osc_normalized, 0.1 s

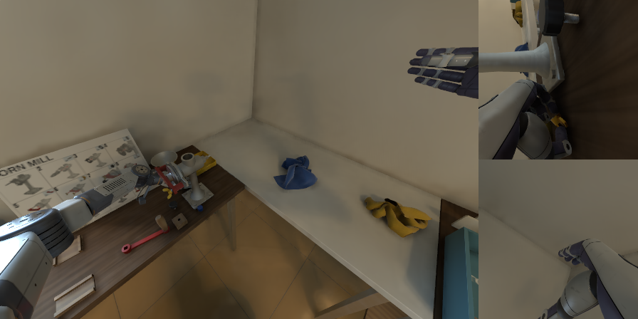R 483 -368 572, 64 77 -2, 77 -64 -4, 96, tips 15 -12 123, 21 106 124, 4 106 125, -13 107 122, -28 104 102. L 689 256 2, 67 -20 -71, 29 96 0, 12, tips 17 -28 106, 18 -66 108, 6 -44 74, -10 -40 66, -21 -39 59. Head -2 40. Camera 134 -2 620, 77 -2 -64, -3 -100 0

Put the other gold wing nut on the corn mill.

[0.000, 0.000, 0.000, 0.000, 0.000, 0.000, -1.00, 0.000, 0.000, 0.000, 0.000, 0.000, 0.000, 0.000, 0.000, 0.000, 0.000, 0.000, 0.000, 0.000, 0.000, 0.000, 0.000, 0.000, 0.000, 0.000, 0.000, 0.000, 0.86, -0.001, -0.032, 0.002, -0.001, 0.031, 0.002, 0.000, 0.000, 0.000, 0.000, 0.000, 0.000, 0.000, 0.000, 0.000, 0.000, 0.000]
